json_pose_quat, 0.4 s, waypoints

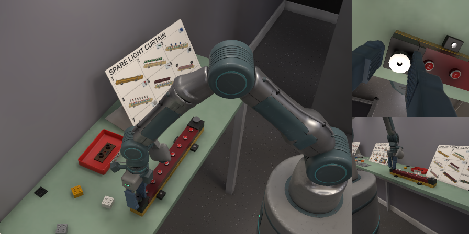R 533 184 66, 0 0 -100, -3 -100 0, 36. Base. Camera 75 899 1276, 30 -64 -71, -91 -42 0
{"arm": {"position": [0.533, 0.184, 0.066], "rotation": [0.001, 1.000, -0.014, -0.001], "gripper": 0.036}, "base": [0.000, 0.000, 0.000]}

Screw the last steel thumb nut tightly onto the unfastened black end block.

{"arm": {"position": [0.533, 0.185, 0.066], "rotation": [0.002, 1.000, -0.016, 0.000], "gripper": 0.000}, "base": [0.001, 0.000, 0.000]}
